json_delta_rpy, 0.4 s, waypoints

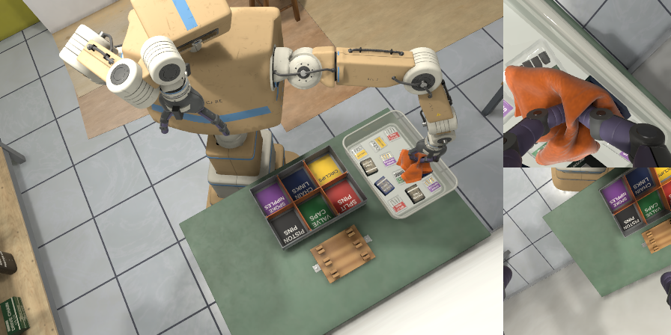R 253 44 618, 9 0 -100, 0 100 0, 126, tips 0 -74 146, 0 74 147. L 62 694 49, 0 1 -100, 20 98 1, 1, tips 0 -2 143, 0 -20 144. Base. Camera 658 331 1440, -36 -16 -92, -10 99 -13

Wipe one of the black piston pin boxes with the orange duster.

{"right": {"position": {"x": 0.9, "y": 0.1, "z": -0.3}}, "left": {"position": {"x": 14.9, "y": -8.1, "z": -0.9}, "rotation": {"roll": -0.1, "pitch": 0.0, "yaw": 0.0}, "grip": 0.00, "thumb": {"thumb_x": 0.0, "thumb_y": -24.2, "thumb_z": -17.5}, "index": {"index_x": 0.0, "index_y": 38.7, "index_z": -20.9}}, "base": {"forward": 0.0, "left": 0.2, "turn_left": 0.0}}
